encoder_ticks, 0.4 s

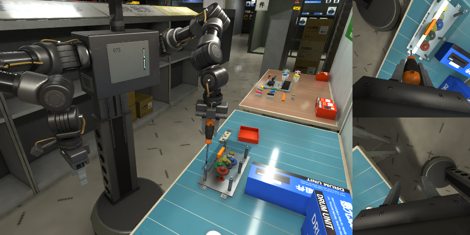R joints 107 61 -120 128 -73 -2 -116, 391 -390 181, 0 0 -100, -100 0 0, 55. L joints 115 -3 -129 80 -54 31 -62, 572 44 250, 0 1 -100, 84 55 0, 33. Torso joints 803. Base. Camera 977 -538 661, -63 63 -45, 70 71 2
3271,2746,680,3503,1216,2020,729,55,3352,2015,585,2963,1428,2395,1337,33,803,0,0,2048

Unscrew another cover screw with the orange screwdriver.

3272,2745,681,3504,1215,2021,730,55,3360,2025,582,2965,1427,2399,886,1,802,0,0,2048
